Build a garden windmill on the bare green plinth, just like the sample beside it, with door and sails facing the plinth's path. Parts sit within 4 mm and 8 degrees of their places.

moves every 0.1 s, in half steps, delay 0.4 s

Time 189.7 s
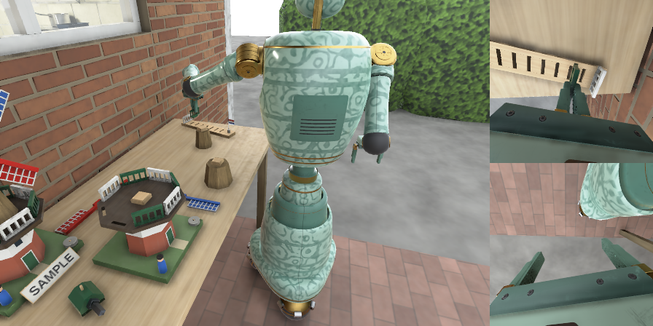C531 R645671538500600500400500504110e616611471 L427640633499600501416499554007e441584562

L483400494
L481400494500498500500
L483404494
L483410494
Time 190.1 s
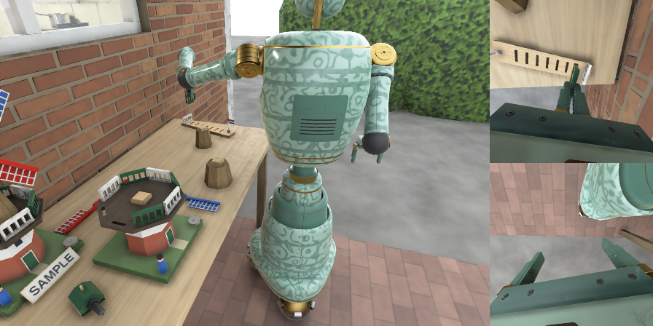C531 R645671538500600500400500504110e616611471 L423618632499600501416499554007e437575561

L487430496e497452508
L491452495e497462503
L497474497e497478501
hold
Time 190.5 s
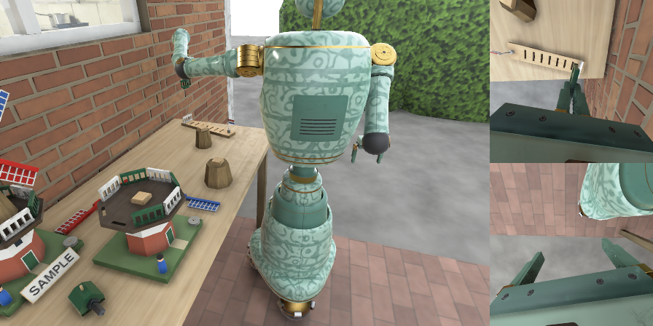C531 R645671538500600500400500504110e616611471 L419597631499600501415499553007e436565564

hold
hold
hold
B499500505
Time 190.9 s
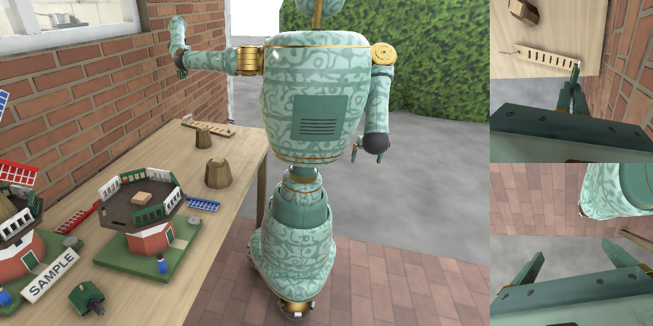C531 R645671538500600500400500504110e616611471 L417585630499600501415499553007e435557565

B497499513
B494499522
B491498532
L499498497 B488497541
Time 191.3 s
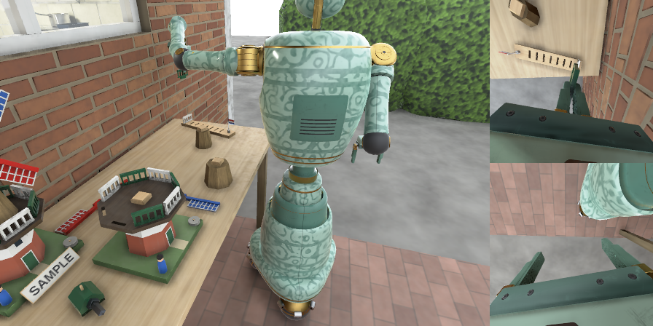C531 R645671538500600500400500504110e616611471 L417585630499600500415499552007e435557565

B486497549
B485497556
B483496563
B481495568
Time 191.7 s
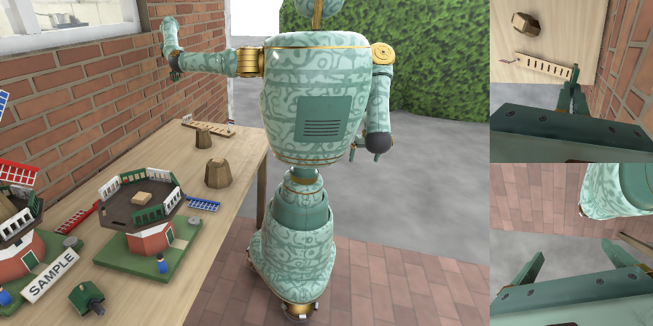C531 R643671541500600500400500496110e619611472 L409586615499600500411499546007e432557554

B480495573
B479495577
B478494579
B478494580
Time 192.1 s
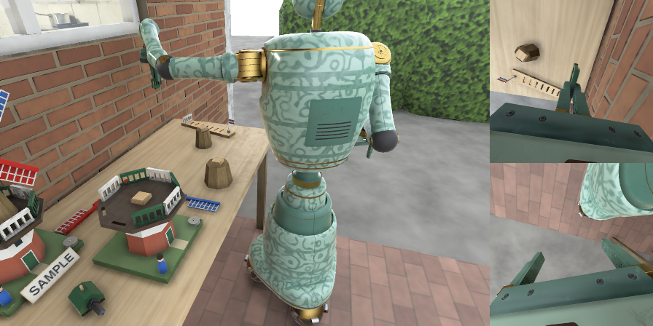C531 R637671548500600500402500479110e625611475 L393586579499600500404499529007e428557524

B478494582
B478494580
B479495577
B480495574
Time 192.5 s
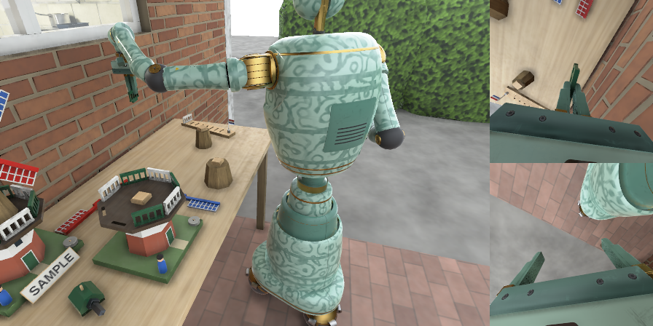C531 R628671555500600500410500457110e633611481 L384586528499600500400499506007e430557484

B480495570
B482496564
B484496558
B486497551
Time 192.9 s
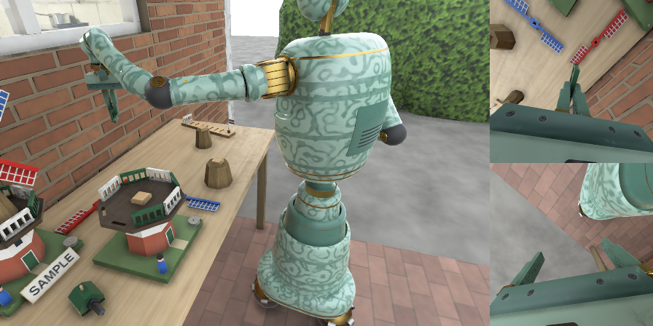C531 R617671559500600500423500436110e640611489 L387585475499600500402499482007e442557443

B488497543
B491498534
B493499526
B495499515
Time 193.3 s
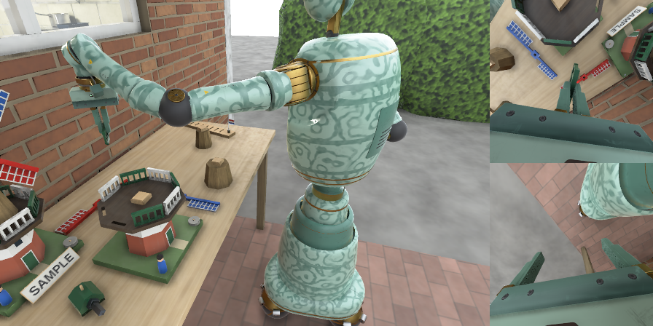C531 R609671561500600500436500423110e644611497 L398585434499600500407499464007e459557412

B498499506
hold
hold
hold
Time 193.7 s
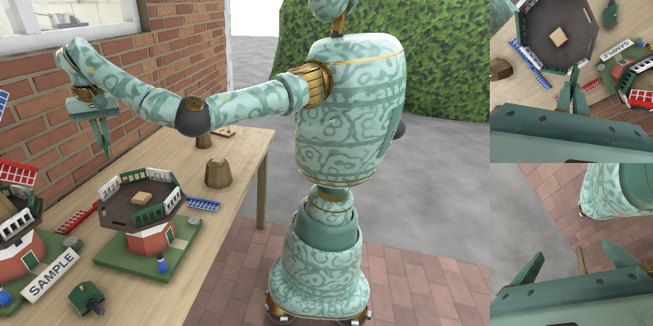C531 R604671561500600500444500417110e645611502 L406585415499600500411499455007e470557397

hold
hold
hold
hold
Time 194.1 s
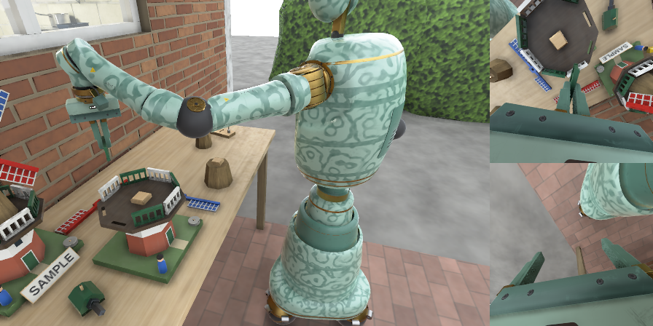C531 R604671561500600500444500417110e646611502 L407585415499600499411499455007e472557396

hold
L501506485
L501514471
L501528452500498500500
L501542435
L500554432500498500500
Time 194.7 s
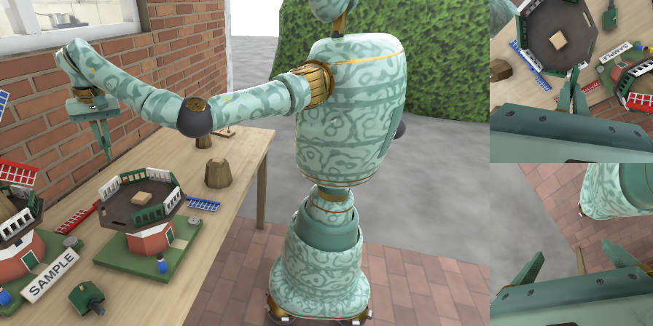C531 R604671561500600500444500417110e646611502 L407585415499600500411499455007e472557396

L501564439500498500500
L501570452500498500500
L501572466500498500500
L499560483500498500500
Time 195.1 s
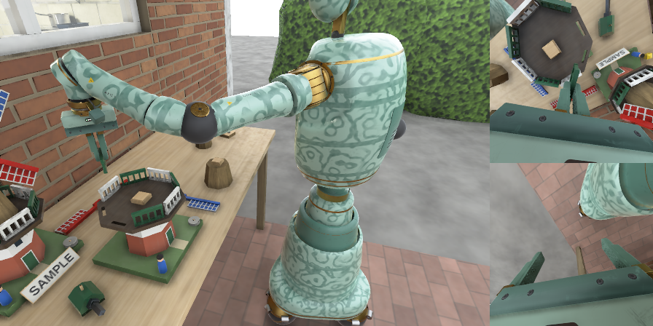C531 R604671561500600500444500417110e646611502 L407591405499600499411499454007e475559392

L500540494
L501520498
hold
hold
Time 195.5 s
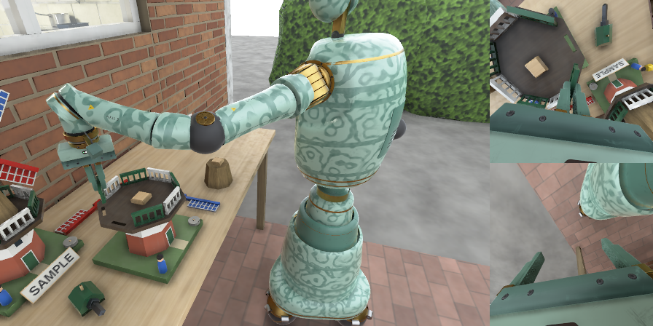C531 R604671561500600500444500417110e646611502 L407607394500600500412500453007e478563388

hold
hold
hold
hold
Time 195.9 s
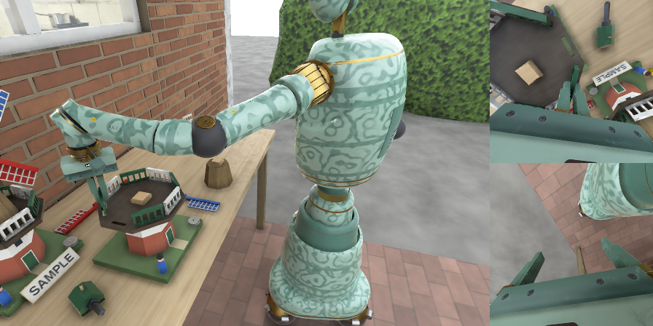C531 R604671561500600500444500417110e646611502 L407612393500600500412500452007e479564387

L499500502
L495500503500498500500
L492500504
L492500506
L492502504
L493502502499498502500
L495504503
L497508501
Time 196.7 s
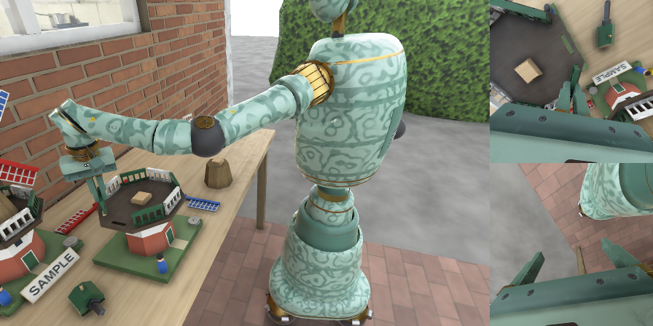C531 R604671561500600500444500417110e646611502 L406612393500600500413500452007e478565389

L500510500
L500508500
L500508500
L500508500
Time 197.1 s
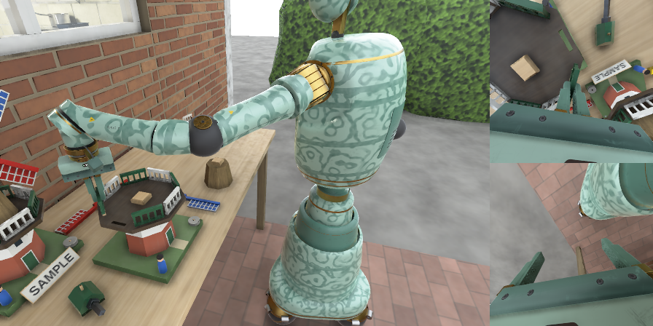C531 R604671561500600500444500417110e646611502 L404613394499600500413499451007e477565390

L500510500
L502510501
L502506501
hold
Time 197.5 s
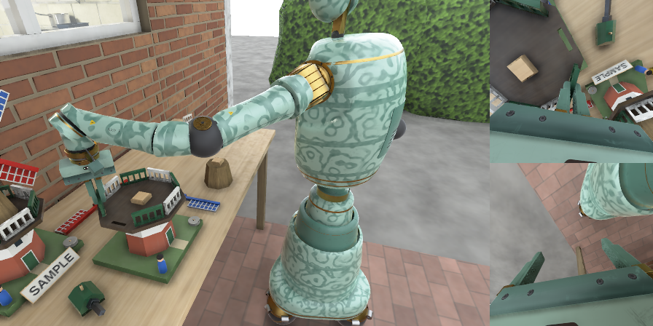C531 R604671561500600500444500417110e646611502 L404615394499600500413499451007e477566391

hold
L500500500500500500519
hold
hold
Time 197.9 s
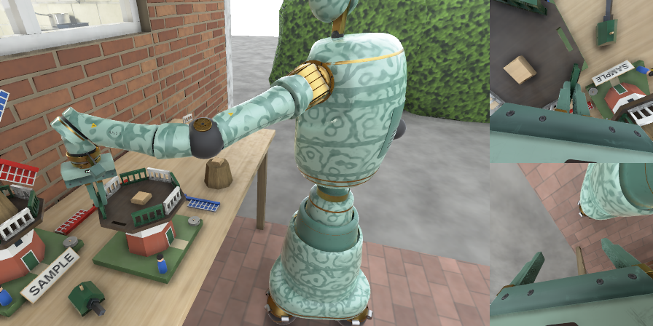C531 R604671561500600500444500417110e646611502 L404617394499600499413499451007e477567391

hold
hold
hold
L500484500
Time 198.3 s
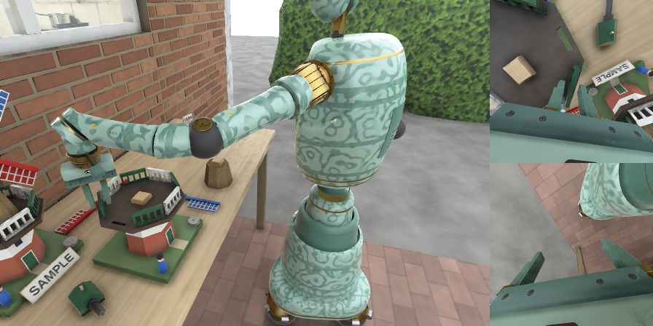C531 R604671561500600500444500417110e646611502 L404618394499600500413499451026e477567391

L501468503
L504454508504502501500
L506446521508502503504
L512448546511502504500
L520454572513504506500
L524466586515504507500
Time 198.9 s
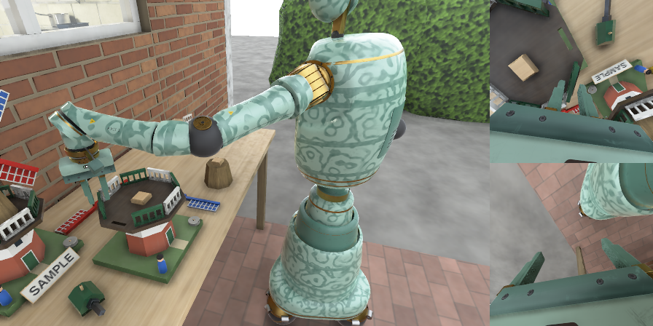C531 R604671561500600500444500417110e646611502 L404613395499600500413499451026e477566391

L524478586515504505500
L519488570511502504500
L511494548508502503503
L506496525
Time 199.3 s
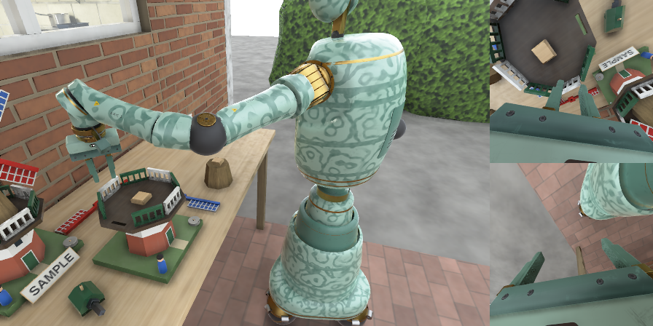C531 R604671561500600500444500417110e646611502 L407603406495600508412499453030e479563387

L503498509504500499496
hold
L501500498500500500500
hold
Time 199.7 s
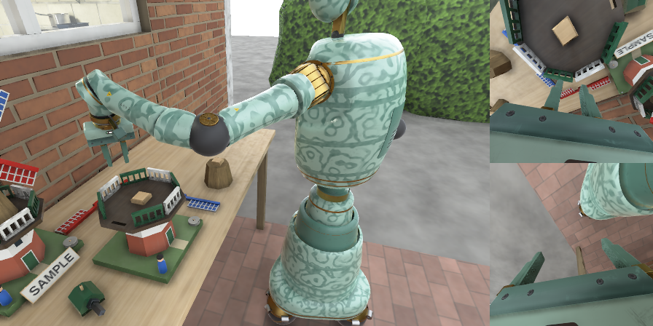C531 R604671561500600500444500417110e646611502 L411600419492599515411499455033e480562385

hold
hold
B501500495
B503501487
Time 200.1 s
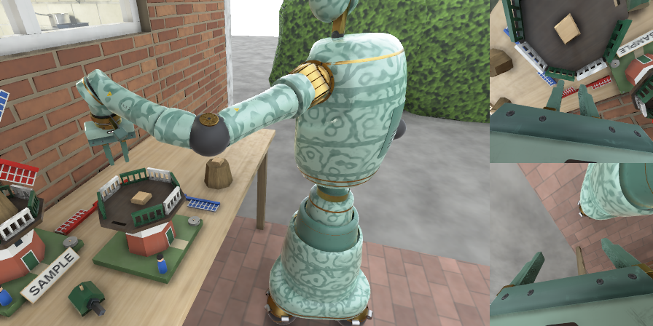C531 R604671561500600500444500417110e646611502 L411600420492598516411500454028e480562385

B506501478
B509501469
B511502460
B513502452
B515502444
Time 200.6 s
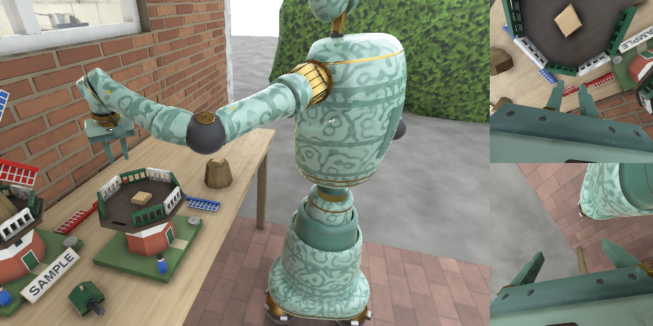C531 R605671561500600500442500418110e645611501 L409600425492598516410500457028e478562387

B517503439
B519503432
B520503427
B521503423
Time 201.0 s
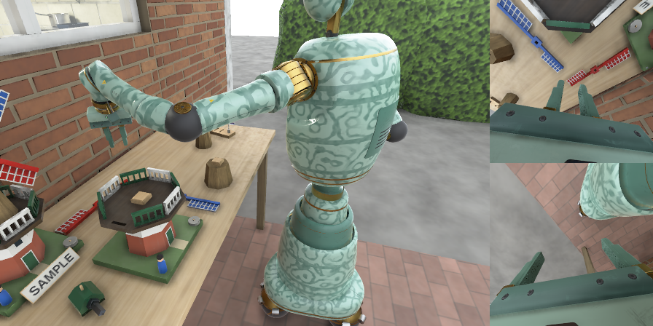C531 R612671560500600500432500427110e644611496 L399600451495598517405500469028e464562403

B521503421
B521503420
B522503419
B522503420
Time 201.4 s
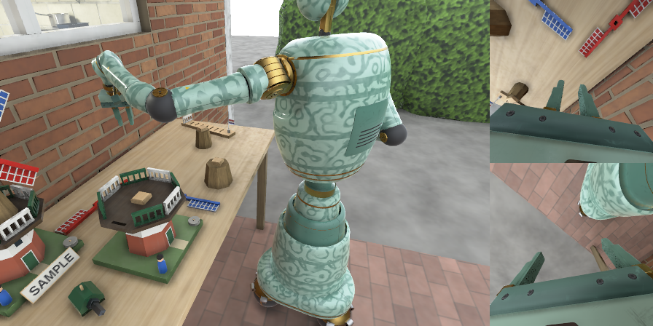C531 R621671557500600500418500443110e640611488 L390600495498598517401500489028e445562433

B522503422
B521502424
B519502429
B518503433
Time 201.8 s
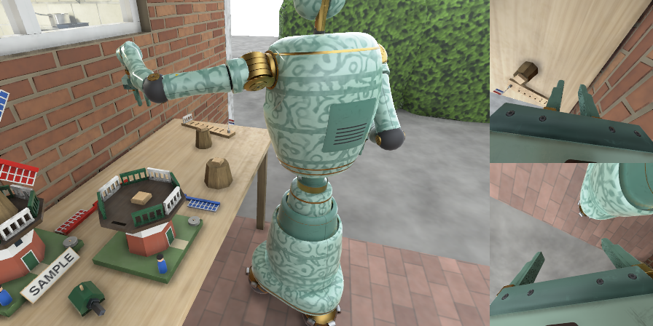C531 R632671551500600500407500464110e633611480 L392600547503598517401500514028e430562473

B517503439
B515502447
B513502453
B510502461
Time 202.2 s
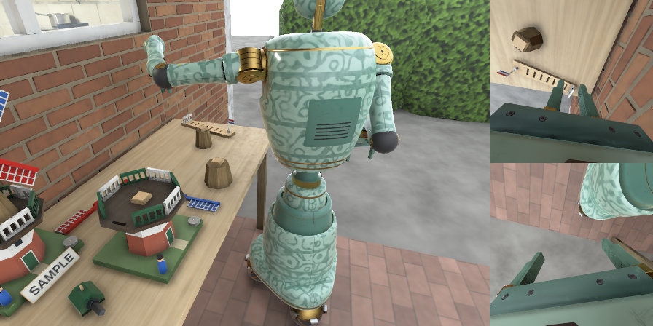C531 R640671544500600500401500486110e625611474 L406600593506599516407500536028e426562514

B508501470
B506501479
B503501488
hold
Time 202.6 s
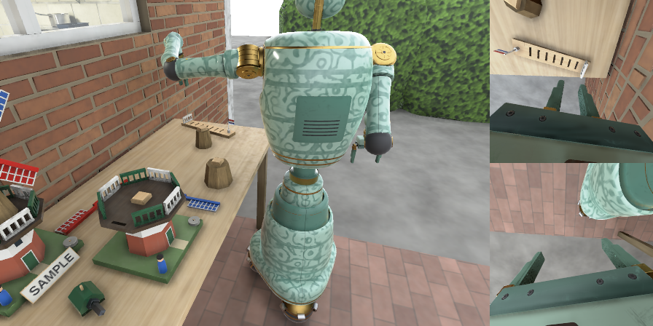C531 R645671538500600500400500502110e618611471 L421600623509599515413500550028e429562543

hold
hold
hold
L500500500
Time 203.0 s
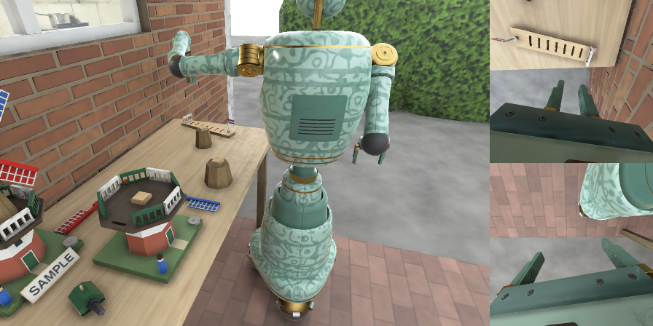C531 R646671535500600500400500507110e615611470 L427600633510599514416500555028e431562555

R501508498e500506500 L500508500e500506500
R501524498e497518501 L500524500e497518501
R500538500e494530504 L502542501e496532501
R500548500e491536508 L499552502498500499500e496536499
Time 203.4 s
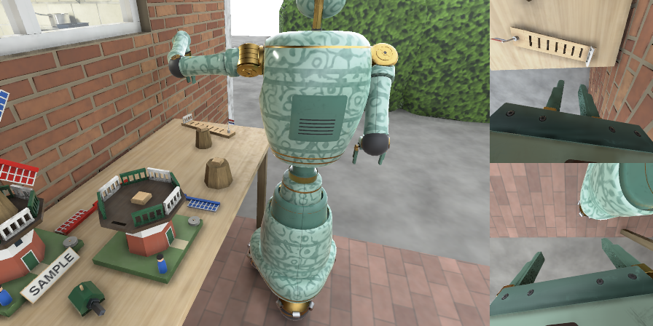C531 R646671535500600500400500507110e615611470 L427600633510598515416500555028e431562555

R500552500498500499500e489536509 L500552500e494536498
R498546499e491534508 L500544500e495532496
R500540500e492530504 L499538497e495530496
R500536500502500501500e503526499 L501536498e495528496
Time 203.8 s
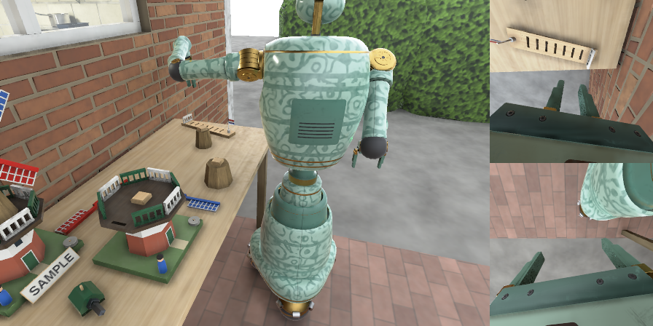C531 R646678535500600500400500507110e614615470 L427607633510599514416500555028e431566555

R500530500e508524494 L501530498e495526496
R500518500e506518496 L501514498502500501500e495518496
Re500508500
L501496498
